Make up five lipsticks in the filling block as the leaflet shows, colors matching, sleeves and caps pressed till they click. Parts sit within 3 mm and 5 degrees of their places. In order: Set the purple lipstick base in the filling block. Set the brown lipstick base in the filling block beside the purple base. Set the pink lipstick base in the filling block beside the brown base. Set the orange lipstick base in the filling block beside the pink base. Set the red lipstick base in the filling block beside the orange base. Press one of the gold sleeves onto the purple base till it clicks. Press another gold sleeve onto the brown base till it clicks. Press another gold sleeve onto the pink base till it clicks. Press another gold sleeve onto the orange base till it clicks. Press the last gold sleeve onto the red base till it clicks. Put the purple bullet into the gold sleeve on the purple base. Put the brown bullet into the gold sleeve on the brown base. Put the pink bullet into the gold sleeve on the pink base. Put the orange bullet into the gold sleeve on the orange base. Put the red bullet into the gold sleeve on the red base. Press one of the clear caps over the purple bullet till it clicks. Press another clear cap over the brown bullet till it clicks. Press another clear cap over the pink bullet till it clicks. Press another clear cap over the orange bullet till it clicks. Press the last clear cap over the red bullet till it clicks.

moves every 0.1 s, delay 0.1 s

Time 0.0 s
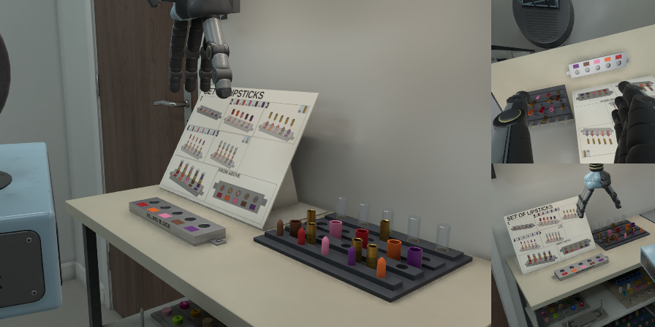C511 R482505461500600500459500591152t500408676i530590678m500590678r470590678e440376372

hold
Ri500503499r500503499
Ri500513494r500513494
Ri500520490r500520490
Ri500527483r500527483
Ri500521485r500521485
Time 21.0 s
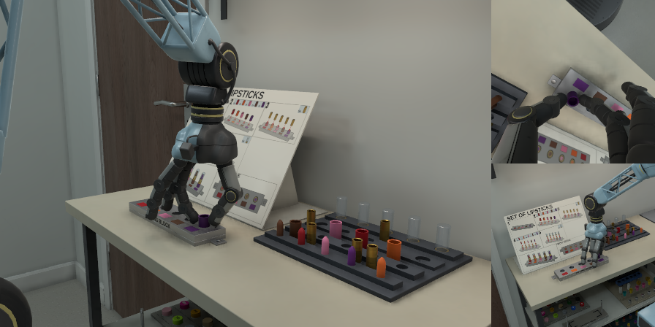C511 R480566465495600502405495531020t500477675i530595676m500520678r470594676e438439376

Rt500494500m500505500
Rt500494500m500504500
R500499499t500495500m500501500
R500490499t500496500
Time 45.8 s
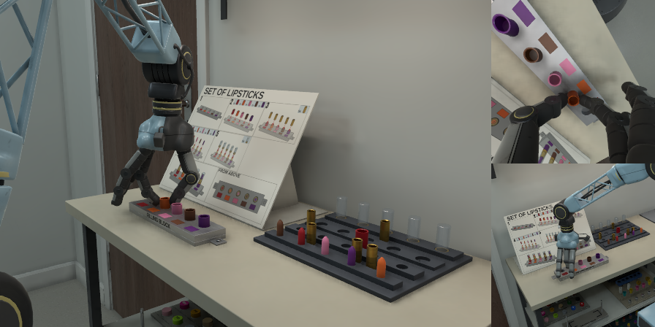C511 R456566495495600500400495503018t500479676i530595676m500520678r470605672e438444394

Rr500498501
Rt500498500m500500499r500497502
Rt500496500i500505497m500502500r500501500
Rt500494500m500504500r500502499
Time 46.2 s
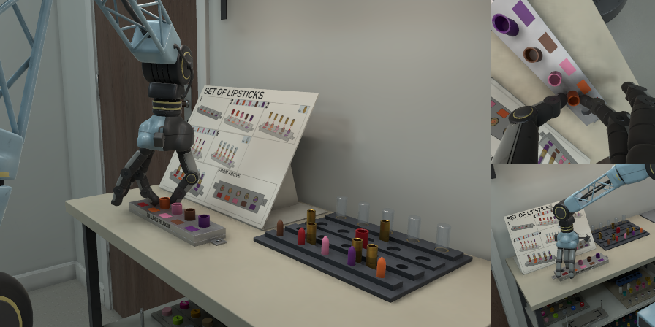C511 R456566495495600500400495503021t500478676i530595676m500522678r470601674e438444394

Rt500494500r500505497
Rt500495500m500502500
Rt500496500i500501500
R500499500
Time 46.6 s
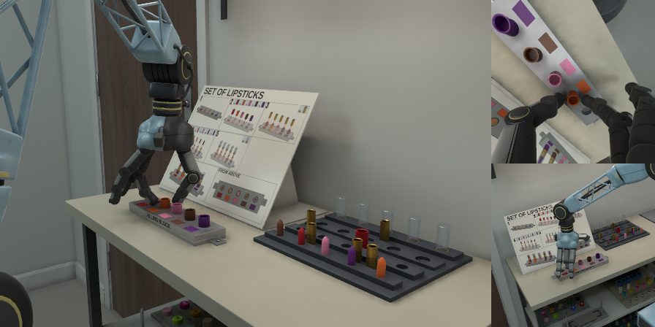C511 R456566495495600500400495503030t500472675i530600673m500525678r470605672e438444394

hold
Rt500500501i500504498r500505497
Rt500502500i500513493r500512492
Rt500502500i500518489r500509494
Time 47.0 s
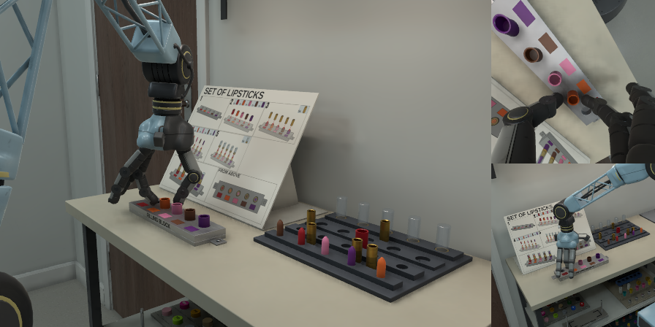C511 R456566495495600500400495503031t500470676i530603672m500525678r470608671e438444394

Ri500516489r500512491
R500493500i500511491r500510492
R500482500r500507494
R508476493i500504496r500505496
